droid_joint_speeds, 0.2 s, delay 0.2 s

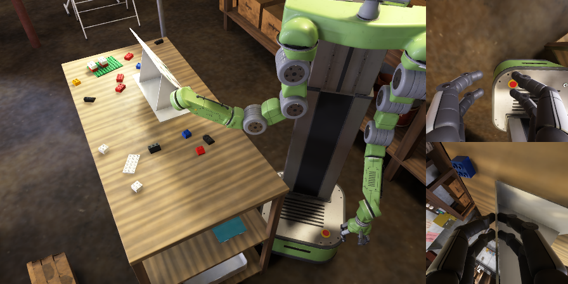R joints 78 -10 52 73 81 127 73, -27 -650 880, -76 -24 -60, 59 -63 -50, 0, tips 18 -8 147, 18 7 147, -18 7 147, -18 -8 147. L joints 3 -30 20 69 161 70 -112, 249 206 442, 0 0 -100, 0 -100 0, 49, tips 18 33 146, 18 -33 146, -18 -33 146, -18 33 146. Torso joints 611. Base. Camera 1106 -195 1865, -66 -19 -73, -26 96 -2

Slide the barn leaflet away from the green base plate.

[-0.24, -0.40, 0.19, 0.24, -0.30, 0.34, -0.13, 1.00, 0.000, 0.000, 0.000, 0.000, 0.000, 0.000, 0.000, 0.000, 0.000, 0.000, 0.000, 0.000, 0.00, 0.00, 0.00, 0.00, 0.00, 0.00, 0.00, 0.61, 0.000, 0.000, 0.000, 0.000, 0.000, 0.000, 0.000, 0.000, 0.000, 0.000, 0.000, 0.000, 0.000, 0.000, 0.000, 0.00]
